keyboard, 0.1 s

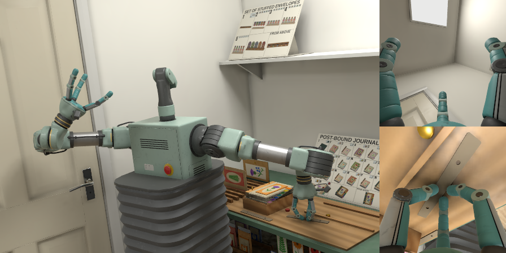R 398 734 1736, -1 100 2, -62 1 -78, 16, tips 0 -17 145, 13 9 144, -13 9 144. L -360 77 1564, 64 -75 16, 77 64 -8, 142, tips 0 82 147, 71 -41 147, -71 -41 147. Base. Camera 756, -2 17 98, 99 11 0

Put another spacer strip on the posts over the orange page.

R> r3 x16
